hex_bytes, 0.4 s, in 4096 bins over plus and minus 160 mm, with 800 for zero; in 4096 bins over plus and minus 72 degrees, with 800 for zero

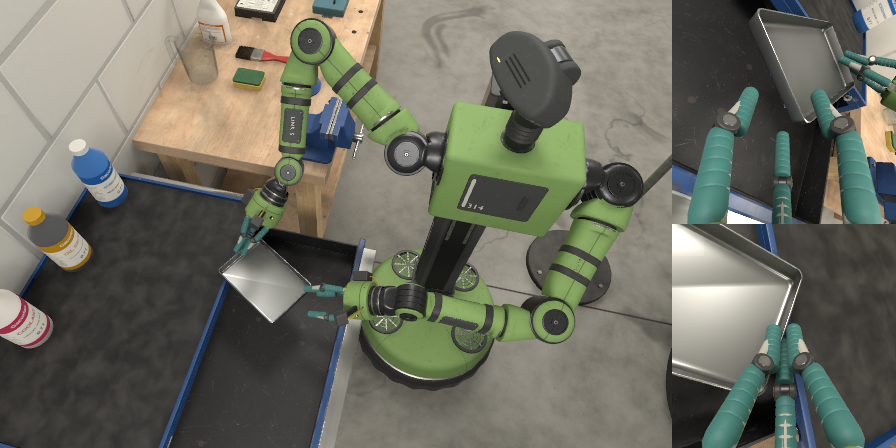R -224 1022 534, -53 63 -56, -74 -67 -6, 7. L -44 1023 406, -89 42 19, -34 -88 33, 55. Camera 2014, 0 86 51, 100 -1 0

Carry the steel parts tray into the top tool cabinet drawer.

800800800800800800FEC80B7F09A67F880181076D
